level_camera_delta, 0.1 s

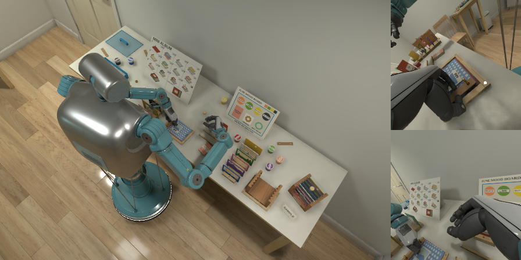R 78 1450 865, -71 57 41, 50 0 86, 11, tips 15 34 124, 21 60 126, 4 60 125. L -140 1631 959, -7 100 -4, -74 -3 67, 7, tips 18 -31 107, 18 -61 108, 6 -44 65. Base. Camera 2438, 1 87 49, 100 -1 0

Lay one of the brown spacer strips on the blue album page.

R500500500500500500499t500500500m499500500 L500500500500500500496t500498499i500505498m500500500
